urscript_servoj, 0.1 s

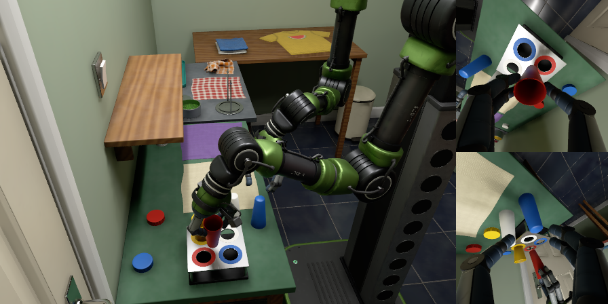R joints -52 -8 119 -32 -85 -75, 385 95 130, 25 51 -82, -72 67 20, 55, tips 0 -37 146, 12 36 147, -12 36 147. L joints 10 7 113 -2 -85 -155, 534 270 162, 0 -24 -97, 85 50 -13, 34, tips 0 25 145, 12 -26 147, -12 -26 147. Torso joints 678. Base. Camera 563 868 800, -9 -81 -58, -99 12 -1
servoj([-0.9000, -0.1430, 2.0747, -0.5665, -1.4886, -1.3112]) # right
rq_move(143) # right
set_thumb([0.000, -0.037, 0.146]) # right
set_index([0.012, 0.036, 0.147]) # right
set_middle([-0.012, 0.036, 0.147]) # right
servoj([0.1708, 0.1186, 1.9702, -0.0413, -1.4885, -2.7019]) # left
rq_move(187) # left
set_thumb([0.000, 0.025, 0.145]) # left
set_index([0.012, -0.026, 0.147]) # left
set_middle([-0.012, -0.026, 0.147]) # left
set_torso([0.678])
set_base([0.000, 0.000, 0.0000])

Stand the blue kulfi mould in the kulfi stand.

servoj([-0.9918, -0.0912, 2.0161, -0.7011, -1.5539, -1.3944]) # right
rq_move(142) # right
set_thumb([0.000, -0.036, 0.145]) # right
servoj([0.0677, 0.1597, 1.9025, -0.2511, -1.4502, -2.7047]) # left
rq_move(217) # left
set_thumb([0.000, 0.012, 0.141]) # left
set_index([0.012, -0.015, 0.144]) # left
set_middle([-0.012, -0.015, 0.144]) # left
